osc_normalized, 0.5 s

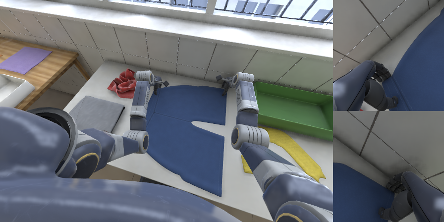R 727 -188 796, 0 0 -100, 100 1 0, 53, tips 15 13 124, 21 80 125, 4 81 125, -12 81 122, -28 83 109. L 606 236 796, 0 0 -100, -100 -1 0, 52, tips 15 -13 124, 21 -80 125, 4 -81 125, -12 -81 122, -27 -83 109. Base. Head 17 59. Camera 99 20 1430, 49 15 -86, 29 -96 0

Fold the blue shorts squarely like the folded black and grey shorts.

[-0.001, -0.002, -0.003, 0.000, 0.000, 0.000, 0.10, -0.003, 0.028, -0.001, 0.000, -0.032, 0.000, 0.000, -0.034, -0.002, 0.000, -0.032, 0.000, 0.000, -0.043, 0.000, -0.001, -0.001, -0.003, 0.000, 0.000, 0.000, 0.11, -0.004, -0.032, -0.001, 0.000, 0.032, 0.000, 0.000, 0.034, -0.001, 0.000, 0.030, 0.000, -0.001, 0.029, 0.001, 0.000, 0.000, 0.000, 0.000, 0.000]
